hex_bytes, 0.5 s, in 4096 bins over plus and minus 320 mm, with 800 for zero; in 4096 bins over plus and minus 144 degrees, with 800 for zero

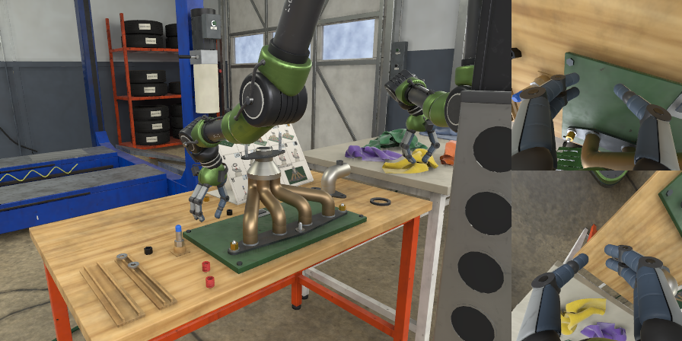R 509 272 1167, 0 100 1, -100 0 3, 23, tips 0 -21 145, 12 19 146, -12 20 147. L -141 394 1021, -14 98 -13, 68 19 71, 50, tips 0 34 146, 12 -33 147, -12 -33 147. Base. Camera 453, 0 25 97, 100 1 0

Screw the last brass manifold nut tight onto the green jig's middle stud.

800800800800800800D0680080080080080080080080080088A8B68027D779D5789A1800800800800800800800800800800800800
